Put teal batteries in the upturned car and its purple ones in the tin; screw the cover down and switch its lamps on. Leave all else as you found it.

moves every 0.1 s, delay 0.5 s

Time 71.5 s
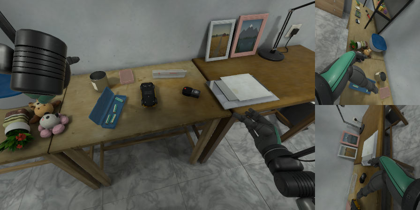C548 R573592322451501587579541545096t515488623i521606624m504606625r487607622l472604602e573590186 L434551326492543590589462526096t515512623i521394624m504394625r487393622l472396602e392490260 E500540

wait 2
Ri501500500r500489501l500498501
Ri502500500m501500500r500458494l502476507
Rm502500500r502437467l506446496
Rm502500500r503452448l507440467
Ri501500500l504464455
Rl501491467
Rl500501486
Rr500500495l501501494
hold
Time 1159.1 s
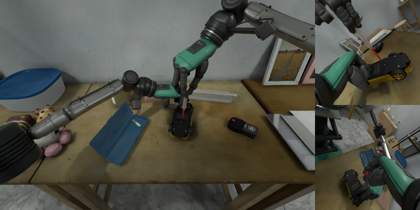C542 R519558331498600499408498460002t515539625i524556625m506557625r490543556l478542551e587529278 L522591345547588501412547499000t521456580i517449625m506456574r490460566l478462560e420560287 E505525

R499501501500498500500
R499501501
hold
hold
hold
hold
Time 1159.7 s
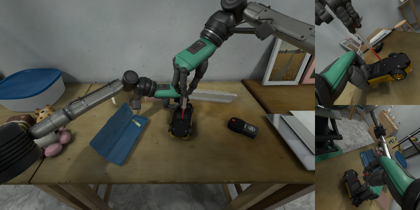C542 R519558331497600499409497459002t515539625i524556625m506557625r490543556l478542551e586529278 L522591345547588501412547499000t521456580i517449625m506456574r490460566l478462560e420560287 E505525

hold
R500499499
hold
R500500500
hold
R500502500
Li499497500
R500501500
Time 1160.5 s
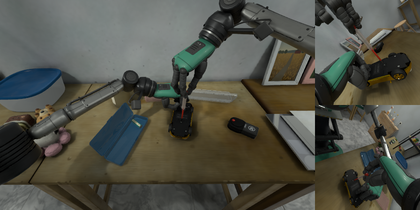C542 R519559331498600499409498458002t515539625i524556625m506557625r490543556l478542551e586529278 L522591345547588501412547499000t521456580i517450625m506456574r490460566l478462560e420560287 E505525

hold
hold
R500501500
R500501500500501500500
R500501500500506500500
R500501500500512500500e512497494
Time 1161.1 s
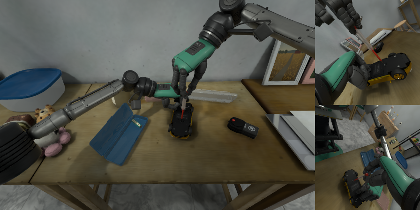C542 R519559331498600500409498458002t515539625i524556625m506557625r490543556l478542551e586529278 L522591345547588501412547499000t521456580i517450625m506456574r490460566l478462560e420560287 E505525

R500501500500521500500 Li500497500
R499501500500528500500
R499501499500537500500
R499501499500543500500e529492478
R499501499500549500500 Li499497500
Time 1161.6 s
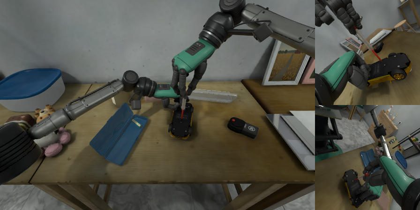C542 R519559331498600500408498461002t515539625i524556625m506557625r490543556l478542551e587529278 L522591345547588501412547499000t521456580i517450625m506456574r490460566l478462560e420560287 E505525

R499501500500553501500
R498501500500553501500e513478484 Li499497500
R498501500500552501500
R498502500500553500500
R499502500500554500500
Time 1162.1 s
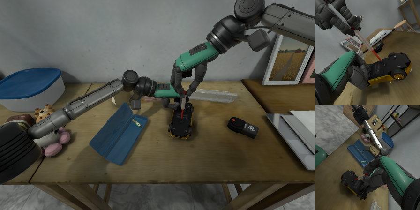C542 R518559331499600501401498513002t515539625i524556625m506557625r490543556l478542551e598527270 L522591345547588501412547499000t521456580i517450625m506456574r490460566l478462560e420560287 E505525

R499501501500555500500t501511496e475478515
R499501501501554500500
R499501501501543499500
R500501501500529499500
R501501501500521499500
